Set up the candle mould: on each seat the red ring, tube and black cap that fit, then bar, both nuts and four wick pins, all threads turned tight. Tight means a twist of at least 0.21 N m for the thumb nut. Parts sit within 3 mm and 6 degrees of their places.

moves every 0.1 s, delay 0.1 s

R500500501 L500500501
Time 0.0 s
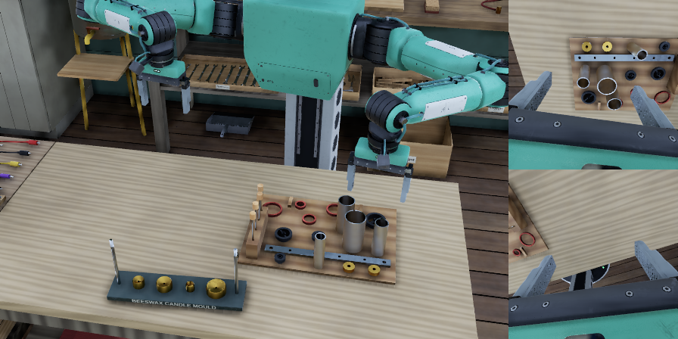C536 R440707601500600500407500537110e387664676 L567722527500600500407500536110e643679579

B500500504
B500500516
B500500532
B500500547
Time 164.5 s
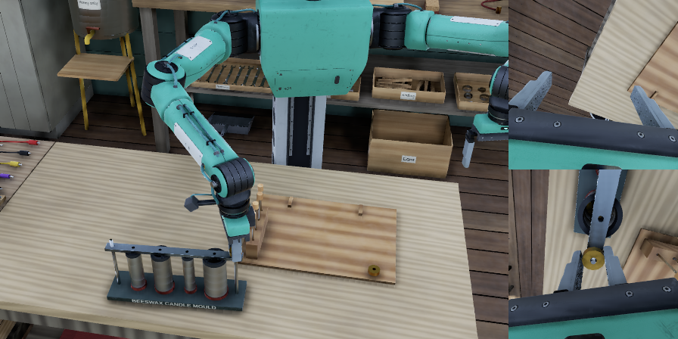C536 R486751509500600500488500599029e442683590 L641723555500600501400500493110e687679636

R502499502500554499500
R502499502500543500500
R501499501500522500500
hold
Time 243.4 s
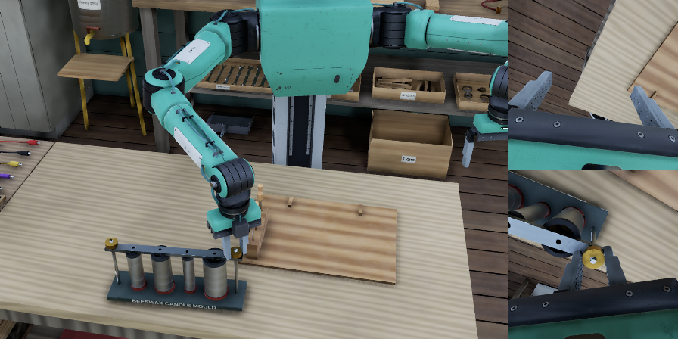C536 R486751509500600501591500541029e442688590 L641722556500600501400500493110e687678636

R500500499499554499500e500499500
R500500499500555500500
R500500499500556500500
R500500499499556500500e500498501
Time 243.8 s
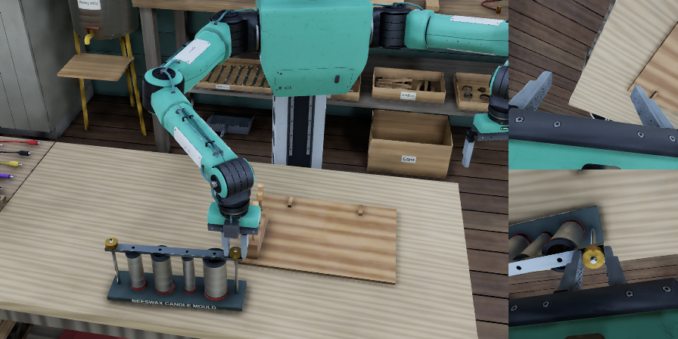C536 R486751509500600501597500475029e442688590 L641722556500600501400500493110e687679636

R500500499499556500500
R499500499500556500500
R499500499500556500500e502499499
R499500500500556500500 Le499501498
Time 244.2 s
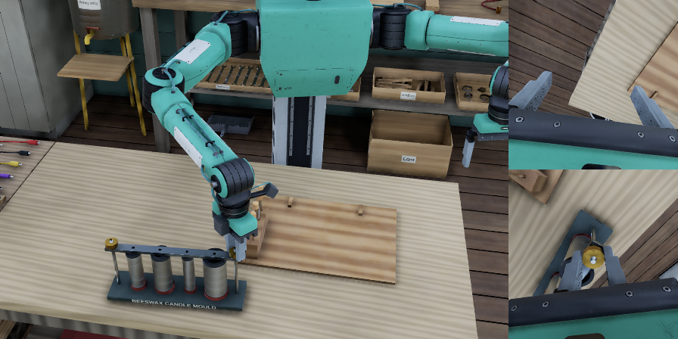C536 R486751509501600501550500413029e442688590 L641722556500600501400500493110e687679636

R499500500500555500500e503496498
R499500500500555500500
R499500500500556500500
R499500500500556500500e503499498
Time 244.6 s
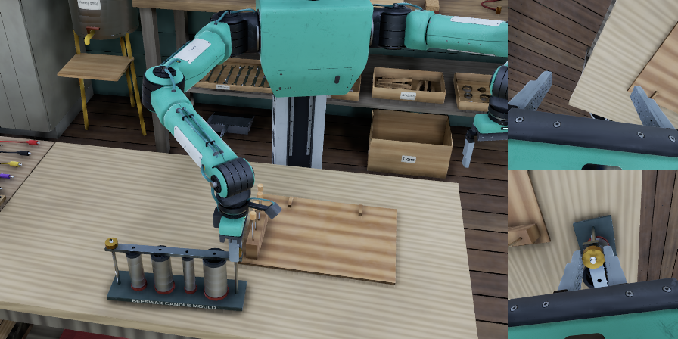C536 R486751509501600500475500403029e442687590 L641722556500600501400500493110e687679635

R499500500501556500500
R499500500501556499500e503497499
R499500500500556499500
R499500500500556500500
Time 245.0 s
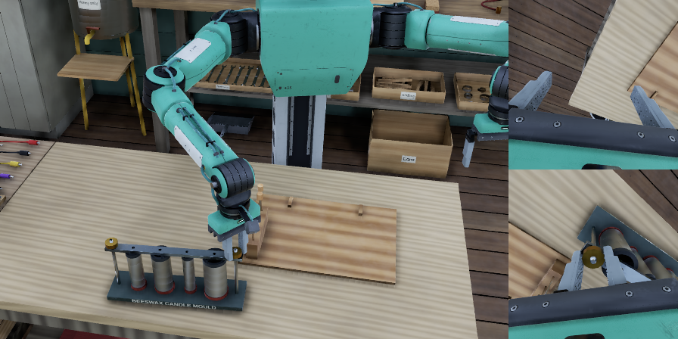C536 R486751509500600500414501449029e442686590 L641723556500600501400500493110e687679635

R500500501500556500500e502498499
R500500501500556500500
R500500500500556499500
R500500500500552499500e502499499
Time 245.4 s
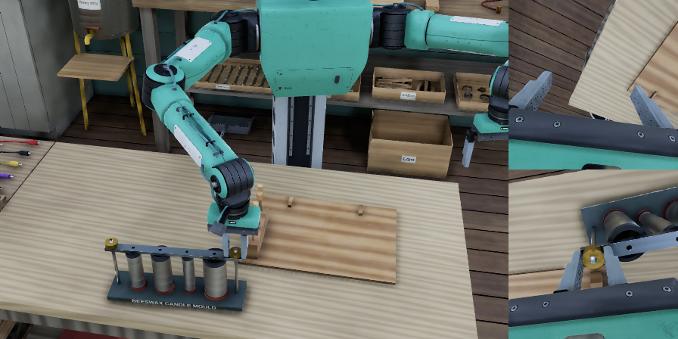C536 R486751509500600500403500525029e442685590 L641722555500600501400500493110e687679635

R500500500500533500500
R500500500500514500500
hold
hold
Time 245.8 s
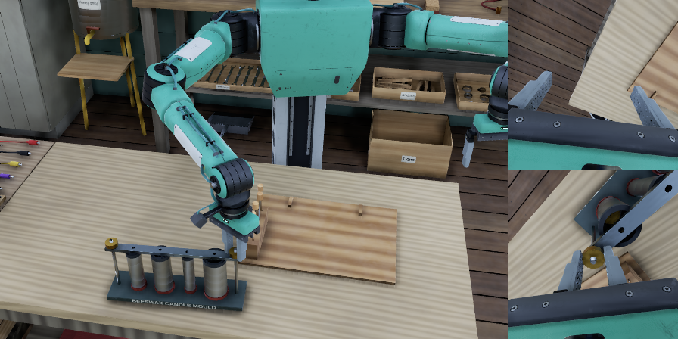C536 R486751509500600500426500568029e442685590 L641722556500600501400500493110e687679635

R500500501500510500500
R501500500500520500500
R501500500500525500500
R501500500500523499500e502496500
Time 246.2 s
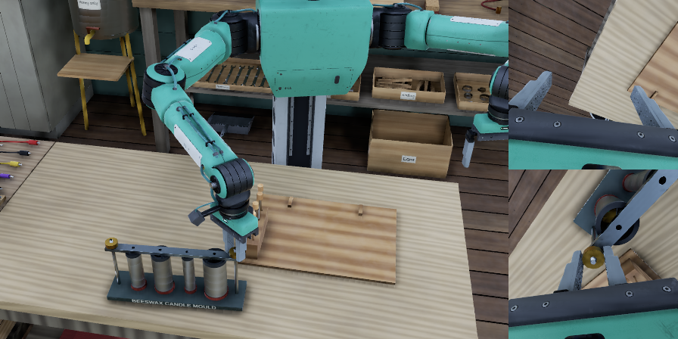C536 R486751509500600501436500577029e442685590 L641722556500600501400500493110e687679635

R501499500499515499500
hold
hold
R501499500500501500500
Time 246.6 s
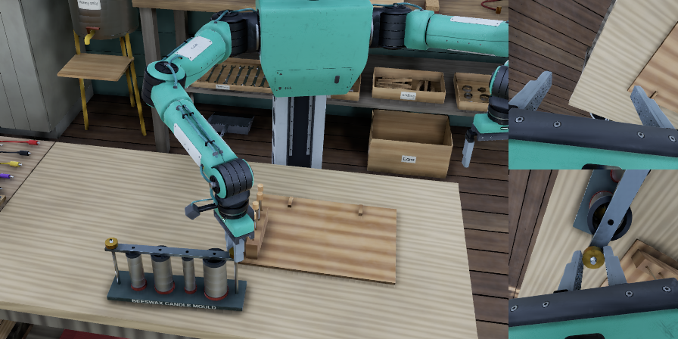C536 R486751509501600501454500589029e442684590 L641722556500600501400500493110e687679635

hold
hold
R501499500500510500500
R501499500500520500500
R501499500500525500500
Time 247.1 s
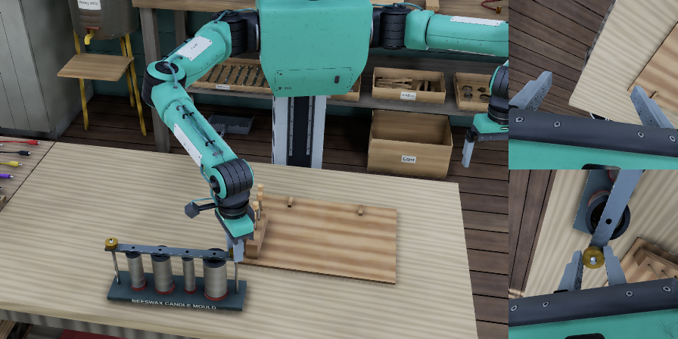C536 R485751509500600501462500593029e442684590 L641722556500600501400500493110e687679635

R502500500499524499500
R502500500499515499500
hold
hold
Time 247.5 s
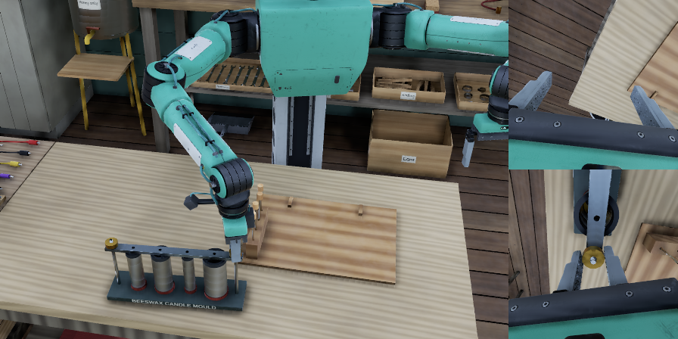C536 R486751509501600500488500599030e442684590 L641722556500600501400500493110e687679635

R501500500500500500513
hold
hold
hold
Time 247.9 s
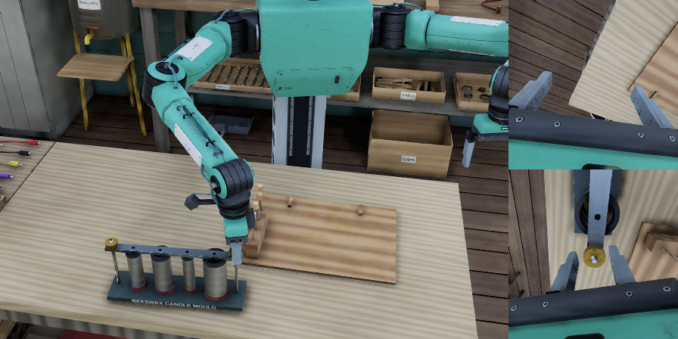C536 R486751508501600501488499599042e443684590 L641723555500600501400500493110e687679636

R499499501
R499496501
R500493501
R500489502
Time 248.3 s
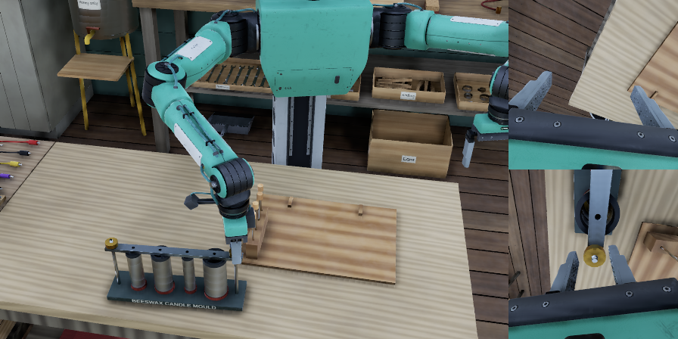C536 R486750508501600501488499599042e443684590 L641723556500600501400500493110e687679636

R500486504
R503484515499495500500
R507485528499489500500e481487509
R510488537500485500500e477487513
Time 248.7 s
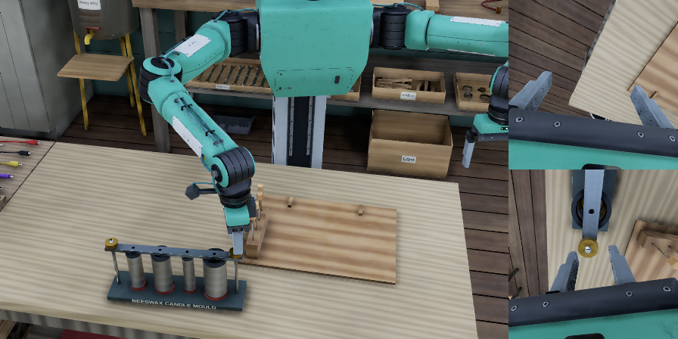C536 R487744512501600500483500599042e440681591 L641723555500600501400500493110e687679635

R511492541500483500500
R512497542500482500500
R511498542500483500500
R511500539501484500500
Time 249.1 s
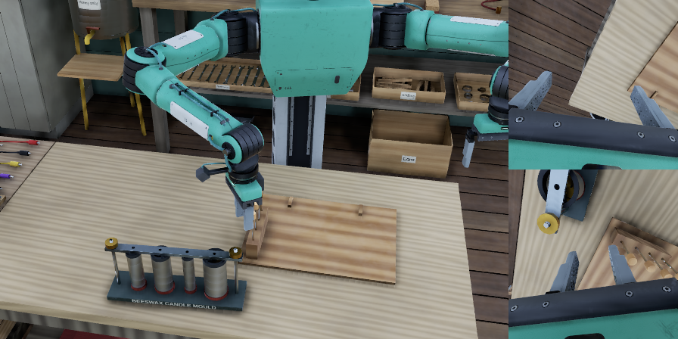C536 R492742529501600499460501592042e430677597 L641723556500600501400500493110e687679636

R510502535501486500500e488498508
R508505529500488500500e491499506
R506507522500491500500e493499505
R503508514501495500500e498503501
